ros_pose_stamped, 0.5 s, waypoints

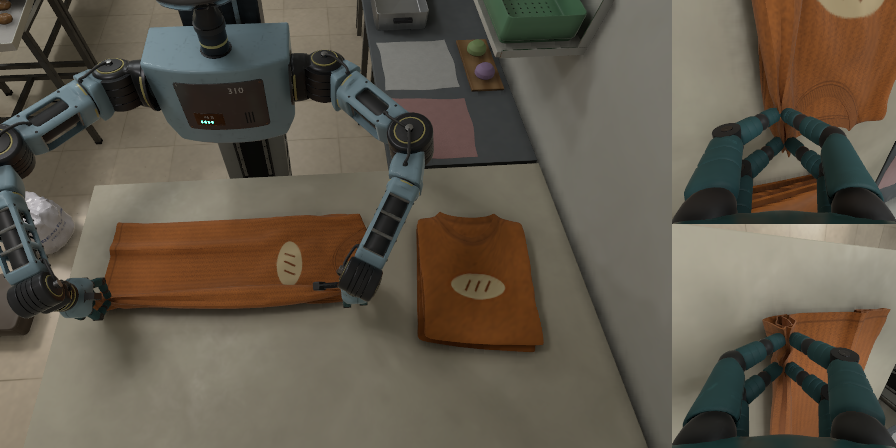R 485 -317 63, -32 0 -95, -95 0 32, 2, tips 18 -6 130, 19 12 130, -19 8 129, -19 -9 129. L 492 277 64, -32 0 -95, -95 0 32, 0, tips 19 4 131, 19 -11 131, -19 -7 131, -19 9 131. Base. Camera 887 210 1023, -51 3 -86, 6 100 0
right_pose: {position: {x: 0.4852, y: -0.3171, z: 0.0630}, orientation: {x: 0.697, y: -0.699, z: -0.115, w: 0.113}}
right_gripper: {position: 0.0015}
right_thumb: {thumb_x: 0.0181, thumb_y: -0.0056, thumb_z: 0.1298}
right_index: {index_x: 0.0186, index_y: 0.0122, index_z: 0.1303}
right_middle: {middle_x: -0.0186, middle_y: 0.0080, middle_z: 0.1291}
right_ring: {ring_x: -0.0186, ring_y: -0.0094, ring_z: 0.1290}
left_pose: {position: {x: 0.4916, y: 0.2766, z: 0.0635}, orientation: {x: 0.698, y: -0.698, z: -0.113, w: 0.114}}
left_gripper: {position: 0.0000}
left_thumb: {thumb_x: 0.0187, thumb_y: 0.0043, thumb_z: 0.1309}
left_index: {index_x: 0.0186, index_y: -0.0112, index_z: 0.1315}
left_middle: {middle_x: -0.0186, middle_y: -0.0069, middle_z: 0.1314}
left_ring: {ring_x: -0.0186, ring_y: 0.0091, ring_z: 0.1310}
base: {forward: 0.0000, left: 0.0000, turn_left: 0.000}

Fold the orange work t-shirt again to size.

right_pose: {position: {x: 0.5073, y: -0.3165, z: 0.0330}, orientation: {x: 0.694, y: -0.696, z: -0.129, w: 0.129}}
right_gripper: {position: 0.0000}
right_thumb: {thumb_x: 0.0182, thumb_y: 0.0218, thumb_z: 0.1111}
right_index: {index_x: 0.0186, index_y: -0.0288, index_z: 0.1000}
right_middle: {middle_x: -0.0186, middle_y: -0.0289, middle_z: 0.1001}
right_ring: {ring_x: -0.0186, ring_y: 0.0268, ring_z: 0.1011}
left_pose: {position: {x: 0.5136, y: 0.2772, z: 0.0335}, orientation: {x: 0.695, y: -0.695, z: -0.131, w: 0.129}}
left_thumb: {thumb_x: 0.0186, thumb_y: -0.0247, thumb_z: 0.1102}
left_index: {index_x: 0.0186, index_y: 0.0322, index_z: 0.0969}
left_middle: {middle_x: -0.0186, middle_y: 0.0346, middle_z: 0.0955}
left_ring: {ring_x: -0.0186, ring_y: -0.0329, ring_z: 0.0968}
base: {forward: 0.0003, left: 0.0000, turn_left: 0.000}
